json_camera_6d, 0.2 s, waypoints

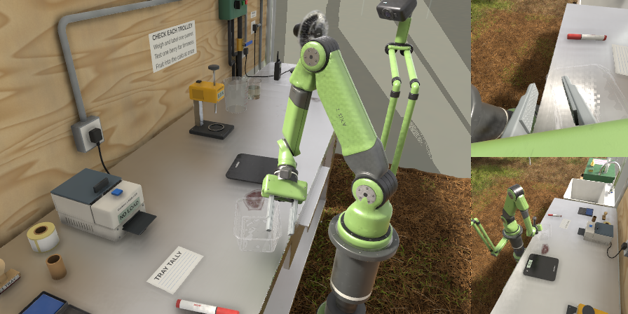R 110 186 854, -16 90 -40, -98 -20 -7, 45. Camera 647, -1 -86 -50
{"arm": {"position": [0.110, 0.186, 0.854], "rotation": [0.145, -0.382, -0.913, -0.977, -0.201, -0.071], "gripper": 0.045}}

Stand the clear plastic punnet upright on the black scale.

{"arm": {"position": [0.111, 0.196, 0.855], "rotation": [0.145, -0.379, -0.914, -0.977, -0.202, -0.071], "gripper": 0.045}}
